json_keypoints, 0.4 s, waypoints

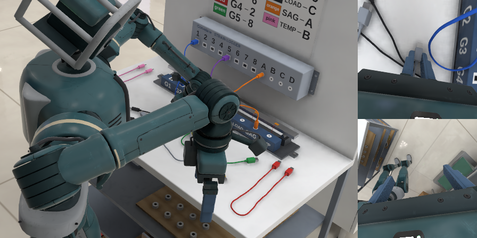R 312 -366 412, 0 0 -100, 0 -100 0, 110. L 339 502 16, -27 41 -87, 82 57 2, 15. Base. Camera 171 -1109 1090, 9 82 -56, 100 -5 8
{"right": {"points": [311.5, -365.9, 531.7, 311.5, -300.9, 411.7, 311.6, -430.9, 411.7]}, "left": {"points": [371.6, 452.9, 120.2, 353.6, 512.1, 16.0, 325.1, 492.1, 15.3]}, "base": [0.0, 0.0, 0.000]}

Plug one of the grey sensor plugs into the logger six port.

{"left": {"points": [381.0, 445.1, 230.9, 381.5, 511.2, 130.3, 361.9, 507.7, 129.8]}}
